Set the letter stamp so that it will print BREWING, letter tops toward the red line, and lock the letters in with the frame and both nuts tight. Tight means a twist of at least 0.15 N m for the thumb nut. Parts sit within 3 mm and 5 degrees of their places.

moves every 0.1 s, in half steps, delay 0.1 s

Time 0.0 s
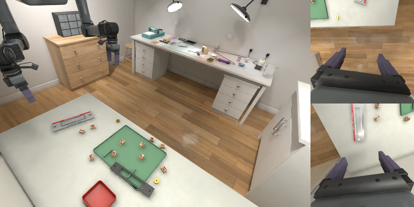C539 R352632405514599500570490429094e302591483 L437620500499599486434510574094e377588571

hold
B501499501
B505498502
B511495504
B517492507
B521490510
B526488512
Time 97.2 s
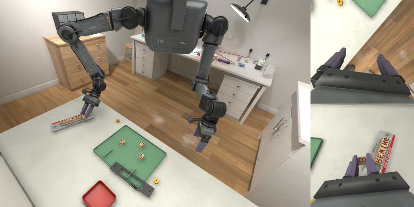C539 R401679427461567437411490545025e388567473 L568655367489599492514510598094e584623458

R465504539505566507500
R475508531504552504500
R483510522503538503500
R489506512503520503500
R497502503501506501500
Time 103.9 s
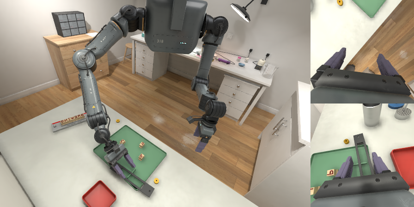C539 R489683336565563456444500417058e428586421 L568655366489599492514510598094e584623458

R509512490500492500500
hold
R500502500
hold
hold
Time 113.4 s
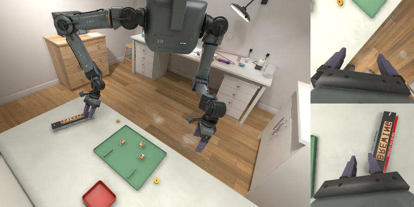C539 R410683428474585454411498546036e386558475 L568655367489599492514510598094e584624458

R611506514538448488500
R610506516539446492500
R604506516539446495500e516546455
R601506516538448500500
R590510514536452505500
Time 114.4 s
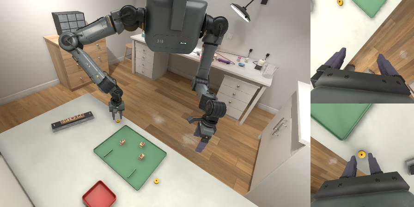C539 R454689434499600500404499471036e395577457 L568655367489599492514510598094e584623458

hold
hold
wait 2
R501510499501498499500
R500522497500496497500
R501526499
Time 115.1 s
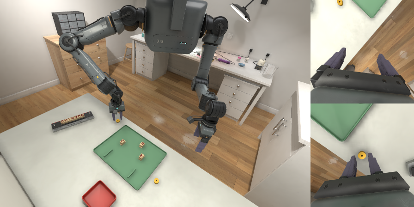C539 R454692434500600500405500470036e396578457 L568655367489599492514510598094e584623458

R500524500
R500520500
R500514500
hold
hold
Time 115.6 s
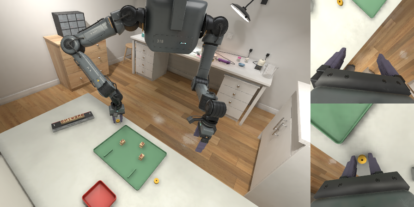C539 R454696434500600500405500469036e397580457 L568655367489599492514510598094e584623458

R500500500500500500485
hold
hold
hold
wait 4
R497472500
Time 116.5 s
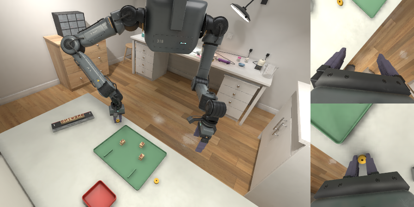C539 R454696434500600500405500469024e397580457 L568655367489599492514510598094e584623458

R490448502500494500500
R456450506501474501500
R424462515501454501500
R405478519500442500500
R398494518500438500500
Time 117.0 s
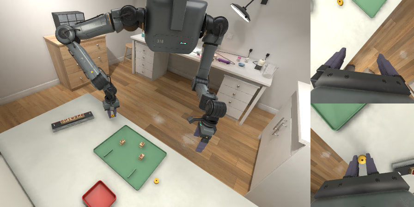C539 R442685436499600500415500447024e391570462 L568655367489599492514510598094e584623458

R396500519500438500500
R396498519500436500500
R396498519500436500500
R402500516500440500500
R426504514501454501500
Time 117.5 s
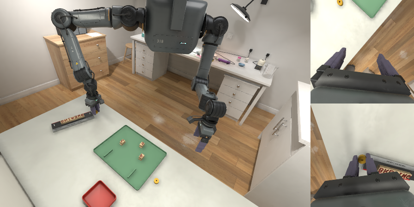C539 R411685442500600500465500406024e385552473 L568655367489599492514510598094e584623458

R452506508501470501500
R479504502500486500500
R493500502
R499500501
hold
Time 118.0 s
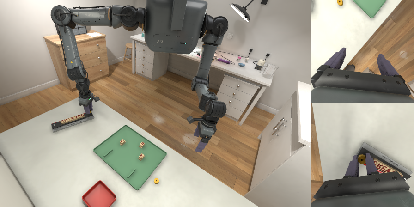C539 R404686443499600500478500402024e385550474 L568655367489599492514510598094e584623458

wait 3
R500502500
R501504499
R501506499499500499500
R500508500
R500508500
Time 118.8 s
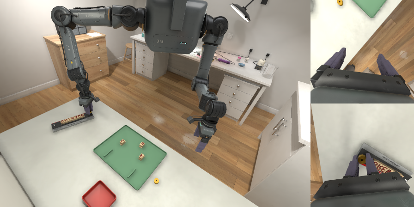C539 R404687443500600500478500402024e385551474 L568655367489599492514510598094e584623458

R501508499
R500508500
R500508500
R500508500
R500506500
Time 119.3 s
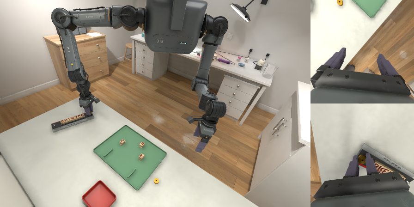C539 R405689443500600500478500402024e386553473 L568655367489599492514510598094e584623458

hold
hold
hold
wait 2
R500500500500526500495
R500500500500556500500
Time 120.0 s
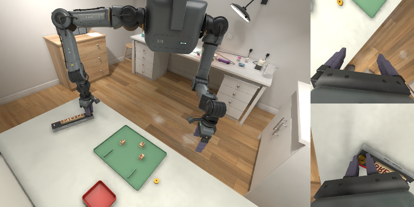C539 R405690443500600500476499403024e386554473 L568655367489599492514510598094e584623458

R500500500500580500500
R500500500500594500500
R500500500500600500500
R501500501500602500500
R501500501500602500500
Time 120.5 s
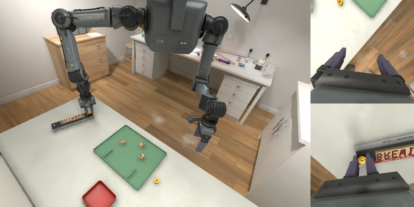C539 R404690442500600500412500453024e386554473 L568655367489599492514510598094e584623458

R501500501500602500500
R501500501499602499500
R501500501499602499500
R501500501500602500500
R504500501500602500500
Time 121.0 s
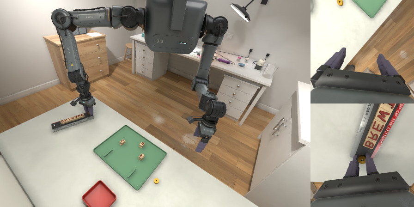C539 R404690442500600500412500547024e386554473 L568655367489599492514510598094e584623458

R504500501500602500500
R503500500499602499500
R503498500499602499500
R503498500500602500500
R503498500499602499500
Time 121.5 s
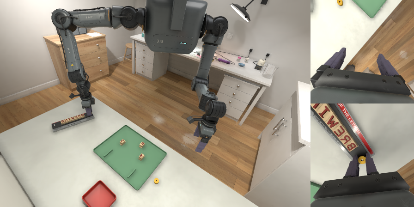C539 R405690443499600500490500599024e386554473 L568655367489599492514510598094e584623458

R500498500499602499500
R500498500500602500500
R500498500500602500500
R500498500499602499500
R499498499499602499500
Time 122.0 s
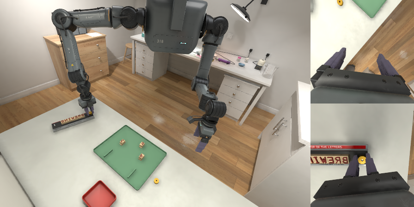C539 R405690443500600500577500564024e386554473 L568655367489599492514510598094e584623458

R499498499500604500500
R499498499500602500500
R499498499500602500500
R499498499500602500500
R497498500500602500500
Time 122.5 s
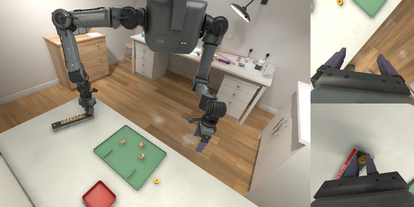C539 R405690443500600500596500472024e386554473 L568655367489599492514510598094e584623458

R497498500500600500500
R496498499500586500500
R497498497499568501500
R497498497499538501500
hold
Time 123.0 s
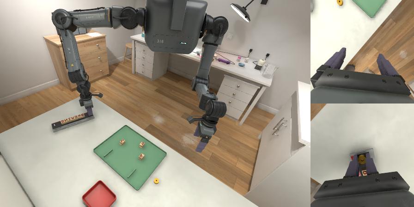C539 R405690443500600500548500412024e386554473 L568655367489599492514510598094e584623458

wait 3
R499498499500500500515
R499498499500500500509
hold
hold
R500500500
hold
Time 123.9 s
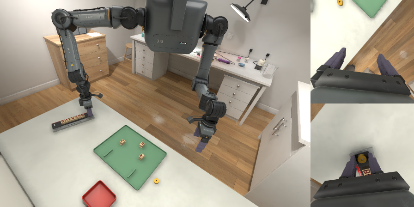C539 R404690443500600500546500411032e386554473 L568655367489599492514510598094e584623458

R500500500500484500500
R500500500500458500500
R501500501500430500500
R501500501500408500500
R500500500500396500500
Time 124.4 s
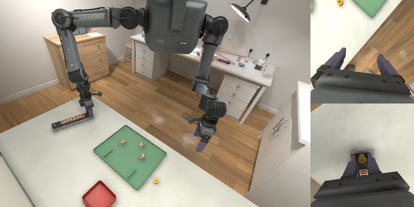C539 R405690443500600500571500430033e386554473 L568655367489599492514510598094e584623458

R500500500500392500500
R500500500500392500500
R499500501500392500500
R499500501500392500500
R500500500501392501500
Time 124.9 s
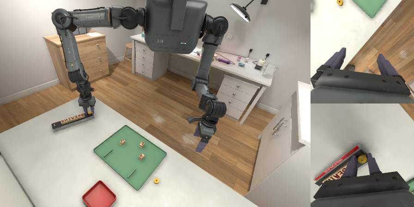C539 R405690443500600500597500524033e386554473 L568655367489599492514510598094e584623458

R501500499501392501500
R501500499500392500500
R500500500500392500500
R500500500500392500500
R500500500500392500500
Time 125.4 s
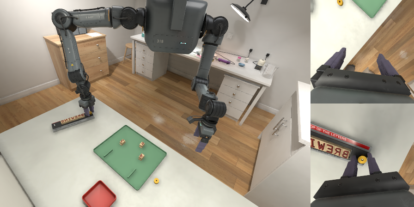C539 R405690443500600500529500596033e386554473 L568655367489599492514510598094e584623458

R500500500500392500500
R500500500500392500500
R500500500500392500500
R500500500500390500500
R500500500500392500500
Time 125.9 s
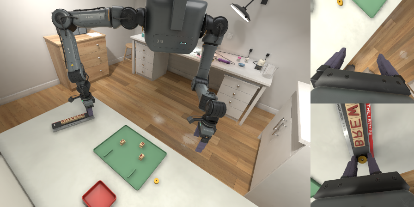C539 R405690443500600500432500574033e386554473 L568655367489599492514510598094e584623458

R500500500500392500500
R500500500500392500500
R499500501500392500500
R499500501500392500500
R500500500500392500500
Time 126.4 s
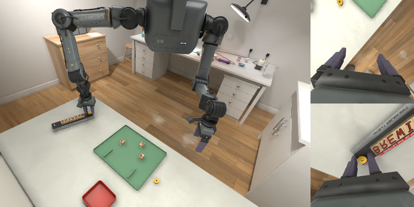C539 R405690443500600500402500479033e386554473 L568655367489599492514510598094e584623458

R500500500500392500500
R500500500500400500500
R500500500500418500500
R500500500500446500500
R501500499500476500500
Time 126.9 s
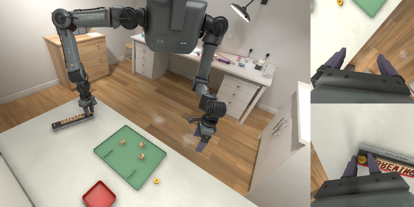C539 R405690443500600500460500408033e386554474 L568655367489599492514510598094e584623458

hold
hold
R500500500500500500486
hold
hold
hold
